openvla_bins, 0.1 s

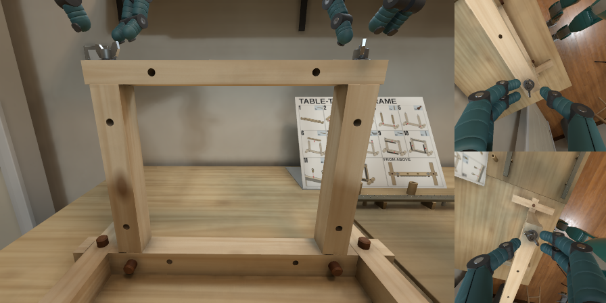R 161 -149 234, 0 97 26, 36 24 -90, 31, tips 0 -24 146, 12 23 146, -12 24 147. L -143 -149 230, 0 97 26, -53 22 -82, 30, tips 0 24 146, 12 -23 147, -12 -23 147. Base. Head 0 15. Camera 266, 0 -96 -26

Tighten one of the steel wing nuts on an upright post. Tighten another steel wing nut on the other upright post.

128 131 128 128 93 118 62 128 128 128 128 128 128 128 128 128 128 131 128 127 106 122 63 128 128 128 128 128 128 128 128 128 128 128 128 128 128
